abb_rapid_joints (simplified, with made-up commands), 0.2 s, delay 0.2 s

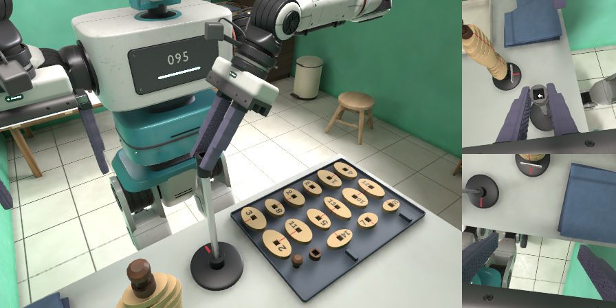R joints -9 120 37 125 -51 92 -131, 300 -290 357, 0 0 -100, 0 -100 0, 128. L joints 113 30 -92 113 -63 57 -8, 358 -63 340, 0 -56 -83, -100 1 0, 26. Torso joints 365. Base. Camera 750 -251 672, -68 42 -60, 54 84 -2
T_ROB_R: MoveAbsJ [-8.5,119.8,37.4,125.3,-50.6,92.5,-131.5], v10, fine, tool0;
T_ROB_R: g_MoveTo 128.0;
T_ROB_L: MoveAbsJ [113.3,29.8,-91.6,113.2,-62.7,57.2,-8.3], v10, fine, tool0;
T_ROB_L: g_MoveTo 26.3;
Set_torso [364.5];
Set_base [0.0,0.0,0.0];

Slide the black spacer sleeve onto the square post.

T_ROB_L: MoveAbsJ [107.1,31.7,-97.5,117.8,-72.0,50.7,-7.5], v300, fine, tool0;
T_ROB_L: g_MoveTo 0.0;
Set_base [-0.1,0.0,0.0];
